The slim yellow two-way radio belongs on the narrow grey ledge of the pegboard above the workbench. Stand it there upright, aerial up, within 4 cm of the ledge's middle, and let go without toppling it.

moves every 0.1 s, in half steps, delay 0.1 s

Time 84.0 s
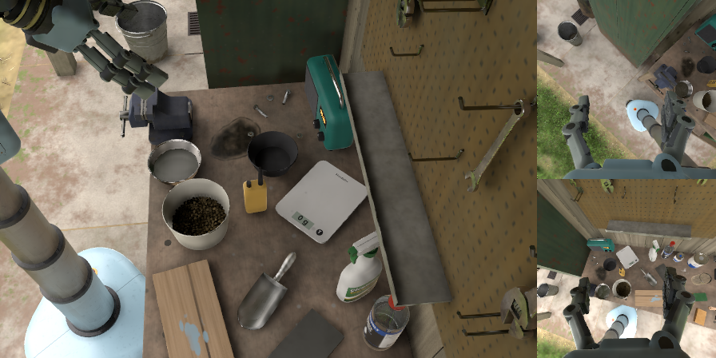C556 R456616377561573531533512406104e412619294 L334654537533590529573495432104e237607508

hold
R502504506502502504500
R504514514502504508500
R512530532506506518500
R520548554512510528500
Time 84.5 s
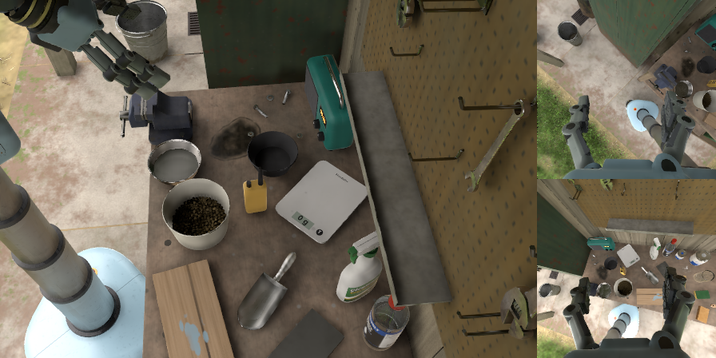C556 R457619380557576531530516406104e412616295 L334654537533590529573495432104e237607508

R529568572516516536500
R535582584518520542500
R535590588522522546500
R533592588524524548500
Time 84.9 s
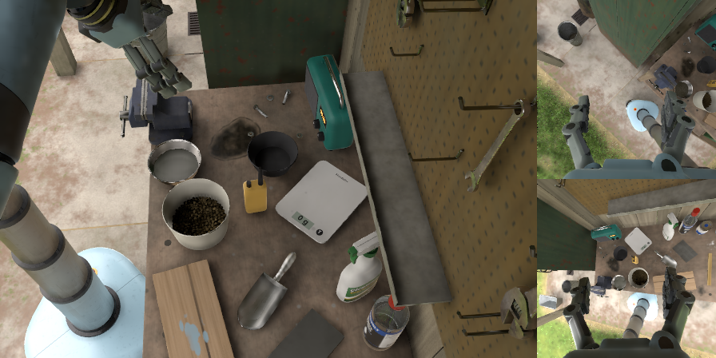C556 R463634396538586535511533406104e419608303 L335654537533590529573495432104e237607508

R533594586524524548500
R533594584524526546500
R533596582526526546500
R533598580528528546500
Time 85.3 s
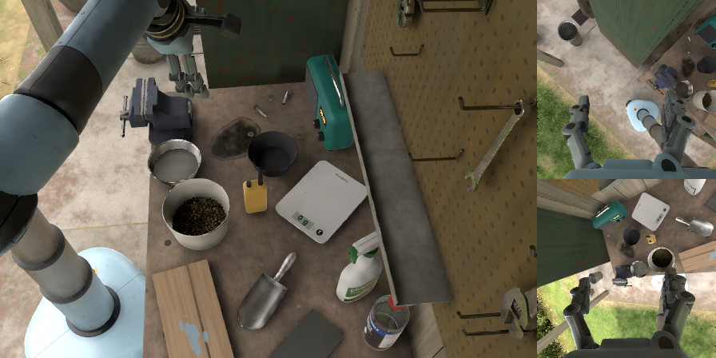C556 R469654412516588544481547413104e428602314 L335654537533590529573495432104e237607508

R531602576530530544500
R526604570532532542500
R520606564532534542500
R516606558534536542500
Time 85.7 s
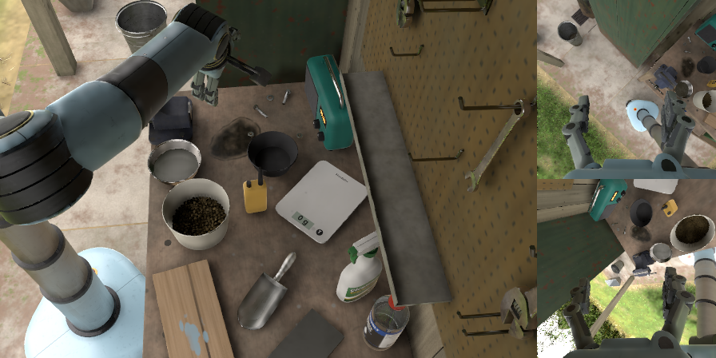C556 R474675427500580560449552432104e440605324 L335654537533590529573495432104e237607508

R514602546532540538500
R510594532532542534500
R508584520530542528500
R506570506524540522500
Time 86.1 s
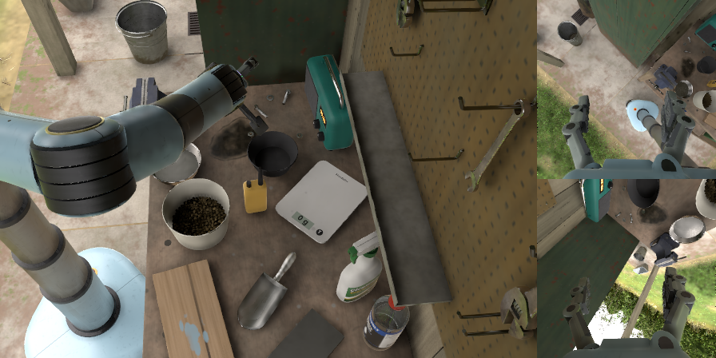C556 R475694434501565576421547461104e448615328 L335654537533590529573495432104e237607508

R504556496518536518500
R500544494518534516500
R498550486516538516500
R496562474516548520500e484596450
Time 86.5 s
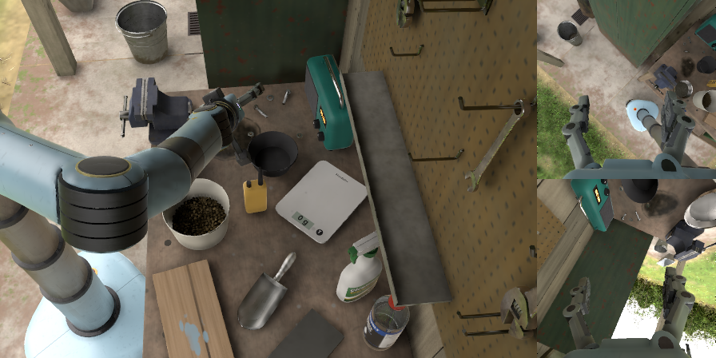C556 R476704433514556582409540488104e449628322 L335654537533590529573495432104e237607508

R490572460514556524500e466628432
R482582448510562530500e447648426
R478580444508562530500e426660435
R480574452504558528500e406676451
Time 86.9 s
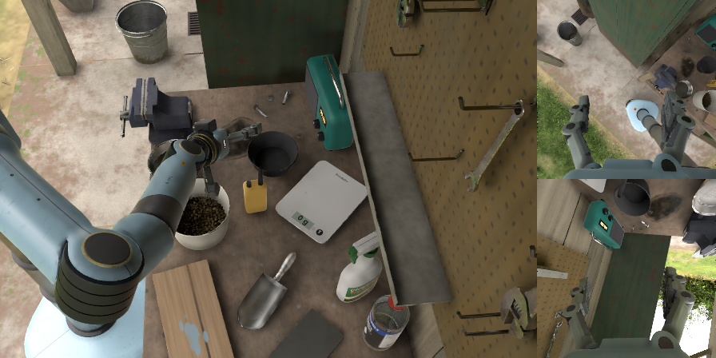C556 R474719424537553576407522529104e439656309 L335654537533590529573495432104e237607508

R482570462500552526500e396678473
R486572472500550526500e386682505
R490578480500552528500
R496584490498556530500
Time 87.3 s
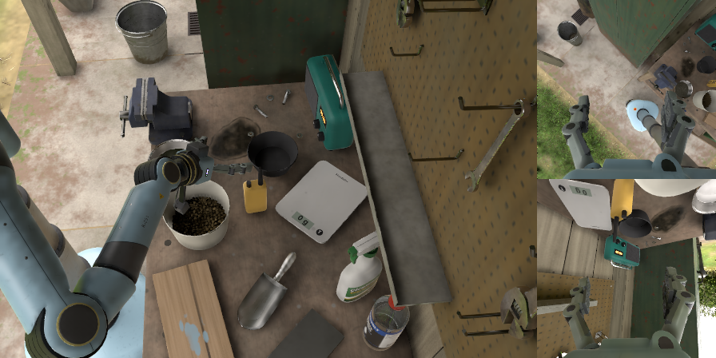C556 R471733418552561560421506561104e416692308 L335654537533590529573495432104e237607508

R502590502496556532500
R506590512496554530500
R512580518496546524500
R516562518496536518500
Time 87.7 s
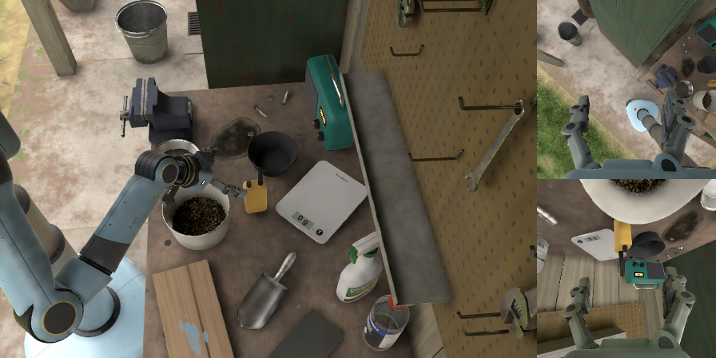C556 R474752420557574537451494587104e396720332 L334654537533590529573495432104e237607508

R514542512496524510500
R508524506496514506500
R502510502498506502500
R502500500
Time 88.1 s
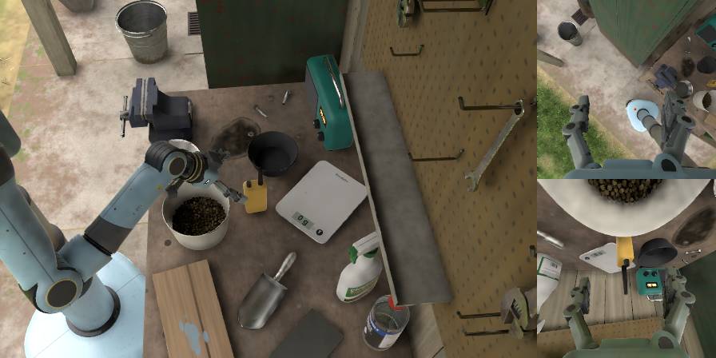C556 R476756421557576530459494591104e393726343 L335654537533590529573495432104e237607508

R500500498
hold
R500502500
R506510504500504502500
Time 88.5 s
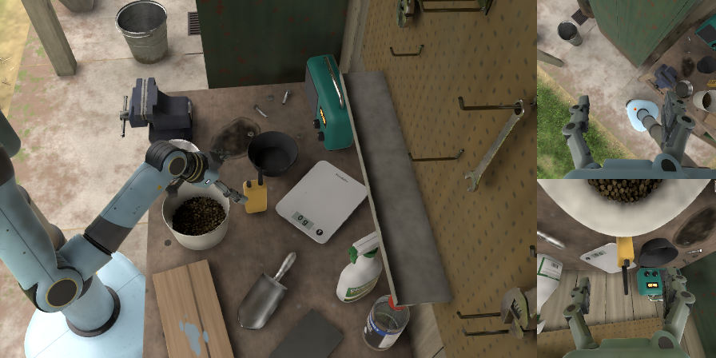C556 R476756421557576530459494591104e393726343 L335654537533590529573495432104e237607508

R514520508498510502490
R526538512494518504500
R536552516492524508467
R538558520492528508500
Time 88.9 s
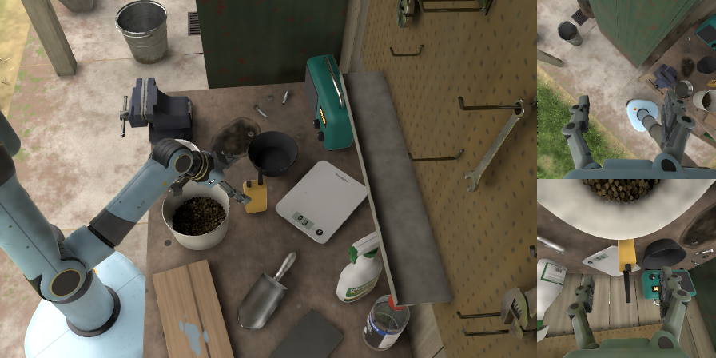C556 R480763423557579522470496595087e394728353 L334654537533590529573495432104e237607508

R536556518490526508473
R530552512492520504500
R526546508494512502497
R518534504
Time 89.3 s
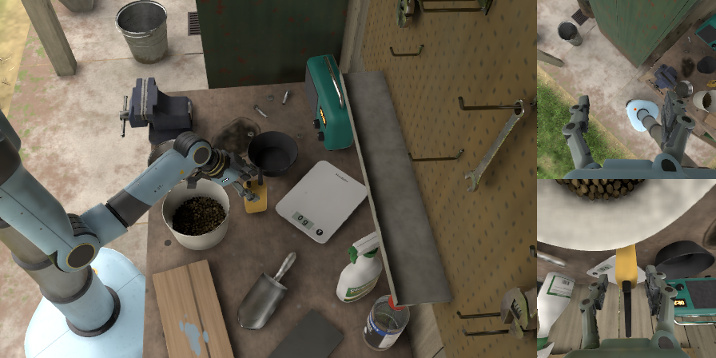C556 R487774426557582509484500599058e397729366 L335654537533590529573495432104e237607508

R512520502
R506508500
hold
hold
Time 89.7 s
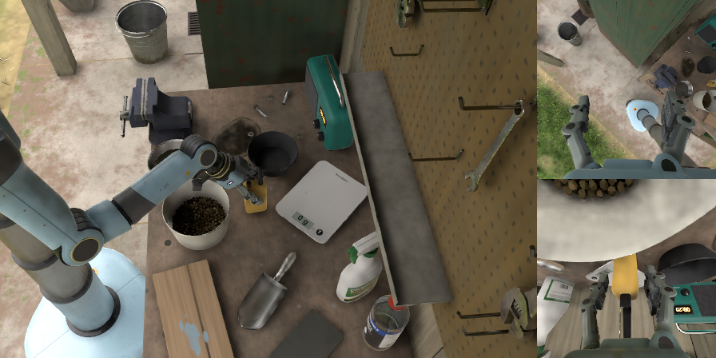C556 R489777426557582509484500599058e398729368 L335654537533590529573495432104e237607508

hold
R500500498500500500460
R500500498500500500460
R500500500500500500460
R500500500500500500460
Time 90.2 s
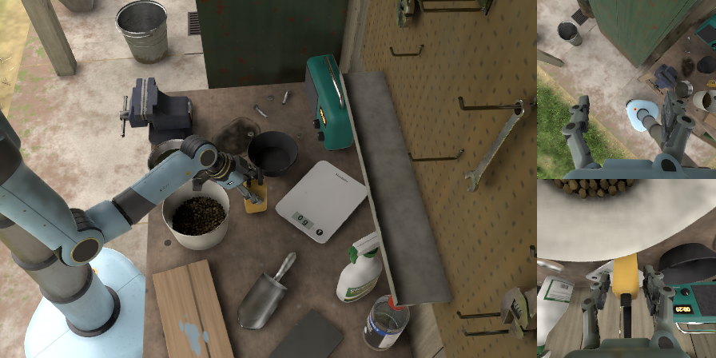C556 R489777426557582509484500599043e398729368 L335654537533590529573495432104e237607508

R500500500502500500464
hold
hold
hold
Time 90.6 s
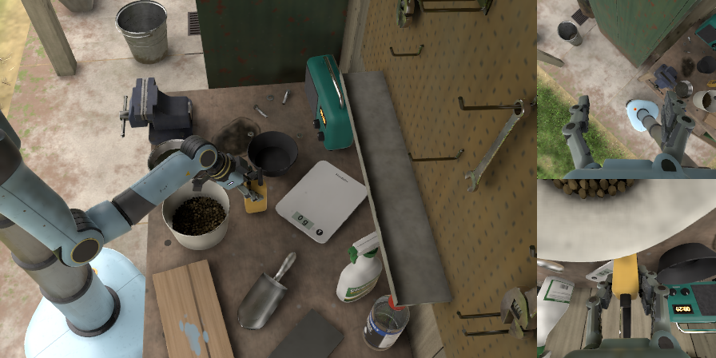C556 R489777426557582509484500599034e398729367 L335654537533590529573495432104e237607508

R502490500
R504480498
R510458496
R514438492500502500500
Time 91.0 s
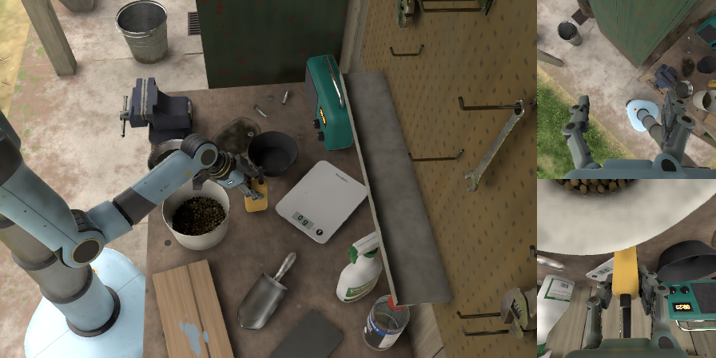C556 R490774426556582509484500599034e399729366 L335654537533590529573495432104e237607508

R522414490
R526400486498504500500
R530390484
R532386482500504498500
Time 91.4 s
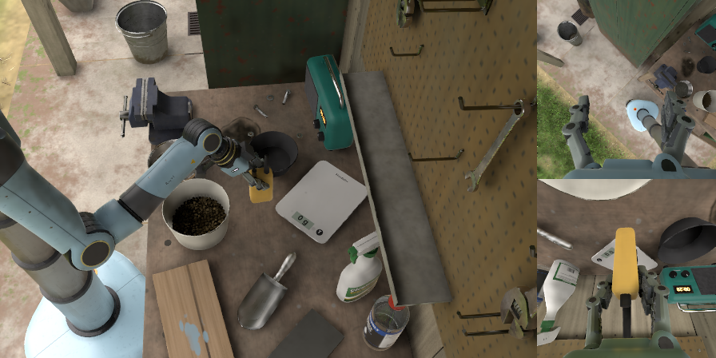C556 R494755423556582508486500599034e407726364 L335654537533590529573495432104e237607508

R532386480500504498500
R532386480500504500500
R532386480500504500500
R534386480
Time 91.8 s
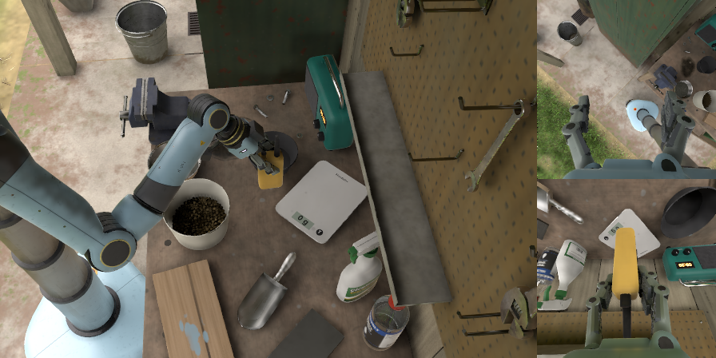C556 R500733419557582507488500599034e421720361 L335654537533590529573495432104e237607508

R534386478
R534386476500502500500
R532386474500504498500
R532388472
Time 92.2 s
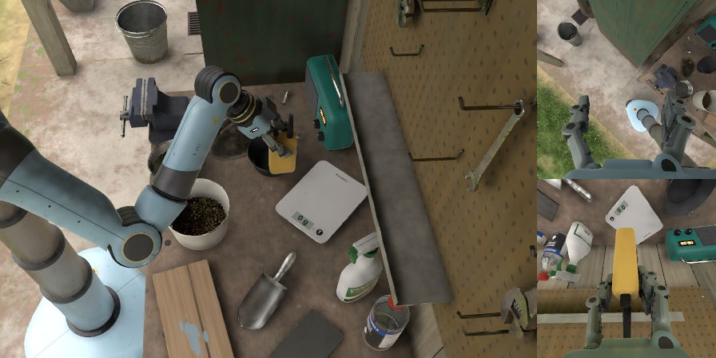C556 R506711415557582506490500599034e435709358 L335654537533590529573495432104e237607508

R536392466
R540396460
R544402452
R546408444500502500500
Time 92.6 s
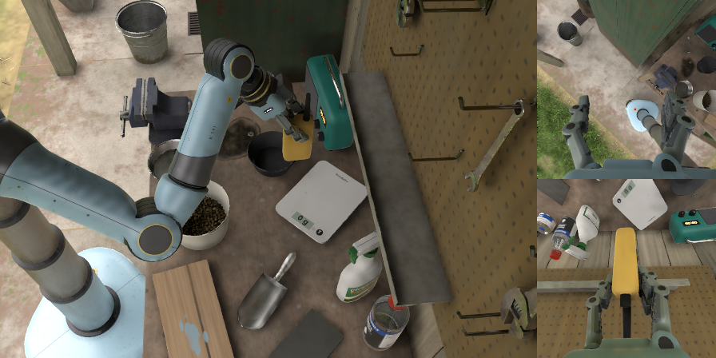C556 R514690407557582505490500600034e447695354 L335654537533590529573495432104e237607508

R548418436
R548426434
R542438438
R534452448
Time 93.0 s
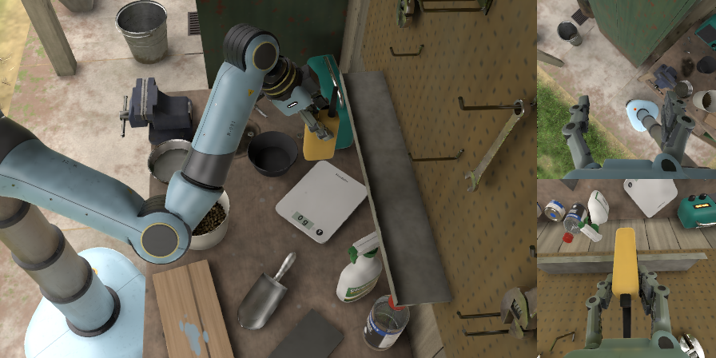C556 R523676394557582505491500600034e453681346 L335654537533590529573495432104e237607508

R522466464
R512478478
R504488490
hold
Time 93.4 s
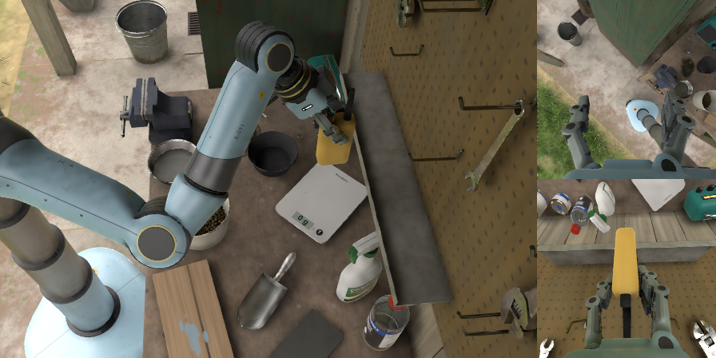C556 R527671389557582505491501600034e454677342 L335654537533590529573495432104e237607508

hold
R512500500
R528502502
R554504504
R576506503498500498500
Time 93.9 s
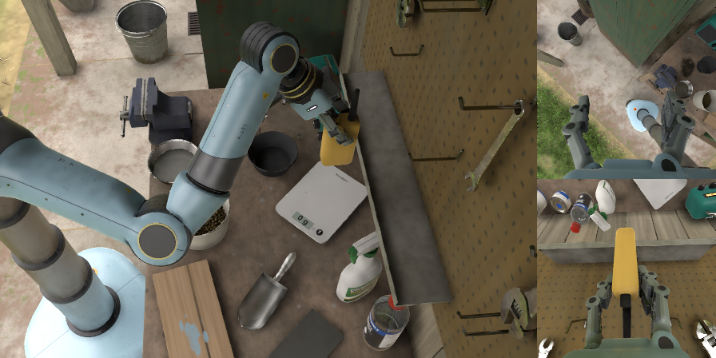C556 R531671389557582505491501600034e455677347 L335654537533590529573495432104e237607508

R590508503498500496500
R592510503498502496500
R584514503
R570520504
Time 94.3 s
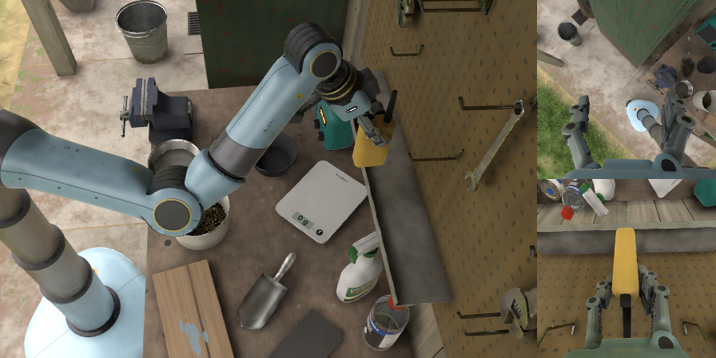C556 R549673389557582504492501600034e459674362 L335654537533590529573495432104e237607508

R548528502
R528536500
R510536498
R502532498
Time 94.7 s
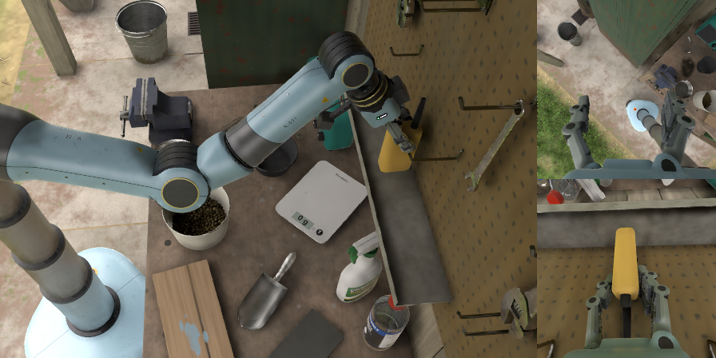C556 R558680390558581503492502600034e460674365 L335654537533590529573495432104e237607508

R498524500
R498514500
hold
R500512500
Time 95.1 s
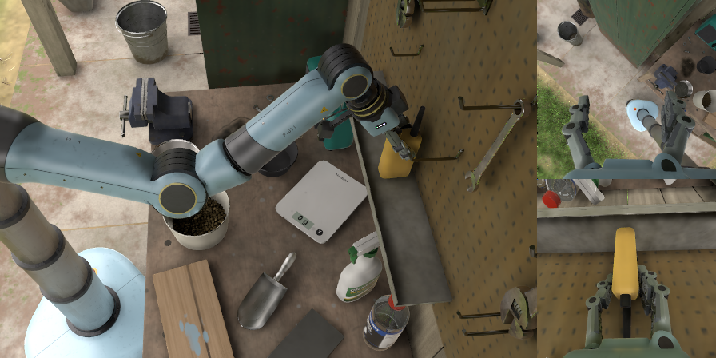C556 R558683390559581503492502600034e459675364 L334654537533590529573495432104e237607508

R502512500
hold
hold
R502514500500500502525
hold
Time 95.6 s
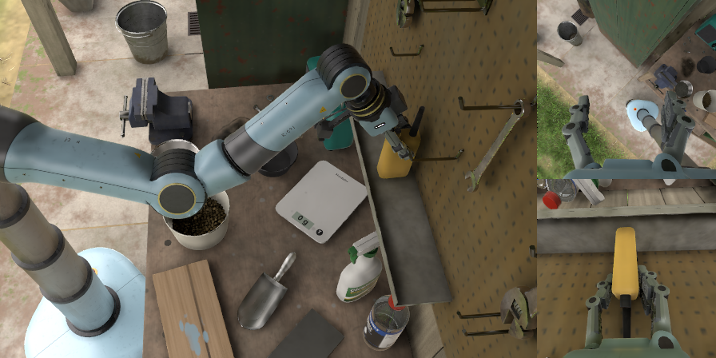C556 R558683390559581503492502600034e459675364 L334654537533590529573495432104e237607508

hold
hold
hold
hold
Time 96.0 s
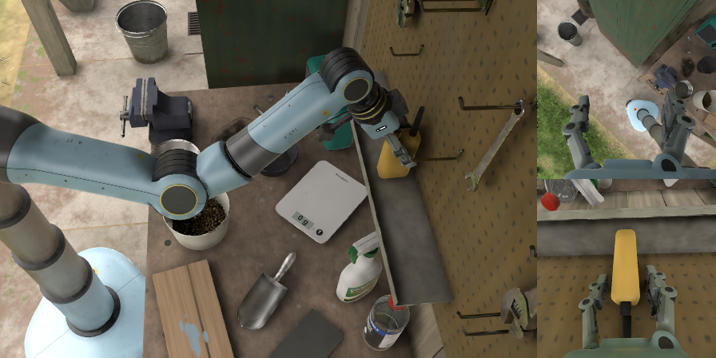C556 R558685390558581503492502600059e459676364 L335654537533590529573495432104e237607508

R494494500500500500507
R488492498
R470484496500500500509
R448474494
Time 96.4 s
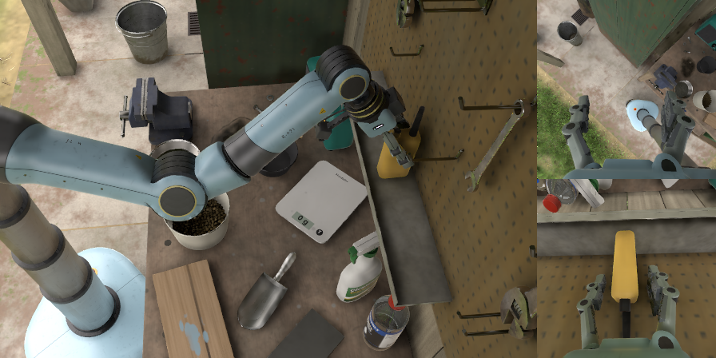C556 R555683390558581503492502600072e458677362 L335654537533590529573495432104e237607508

R426462495500500500508
R412456493
R404454493500500500525
R404456493
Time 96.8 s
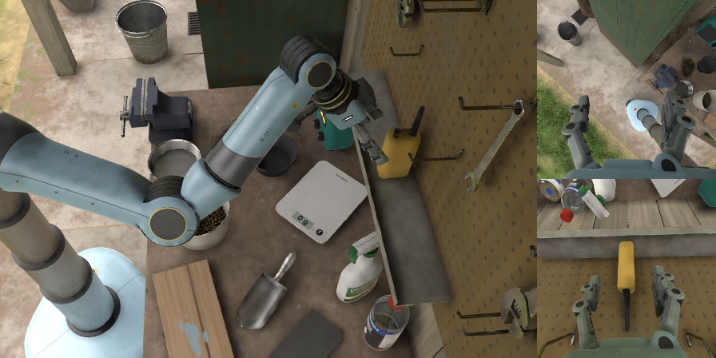C556 R539675389559581503492502600086e455679350 L335654537533590529573495432104e237607508

R418462495
R442474496
R466486498
R486494498
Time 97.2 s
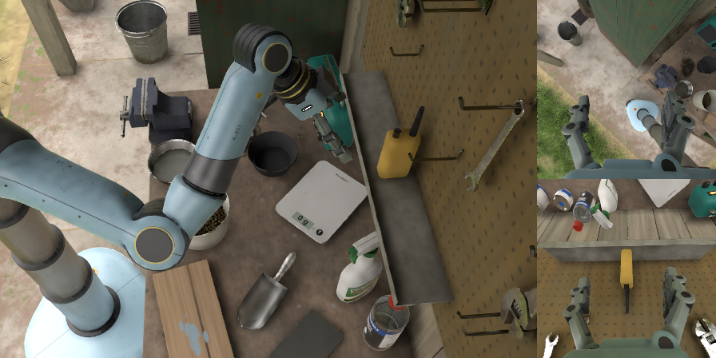C556 R526670388559581503492502600104e454676341 L334654537533590529573495432104e237607508

hold
hold
hold
hold
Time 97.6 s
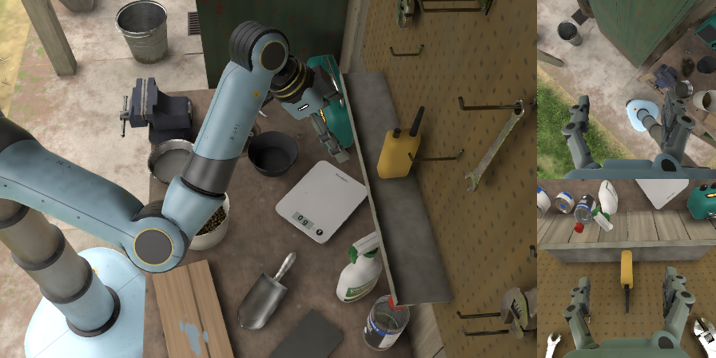C556 R525670388558581503492502600104e454676340 L335654537533590529573495432104e237607508

hold
hold
hold
hold
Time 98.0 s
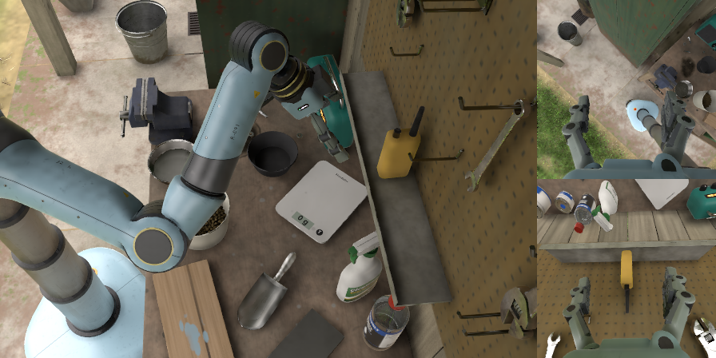C556 R525670388558581503492502600104e454676340 L335654537533590529573495432104e237607508

hold
hold
hold
hold
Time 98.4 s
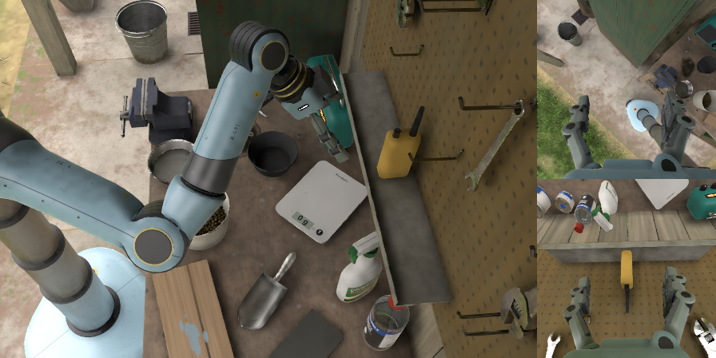C556 R525670388558581503492502600104e454676340 L335654537533590529573495432104e237607508

done
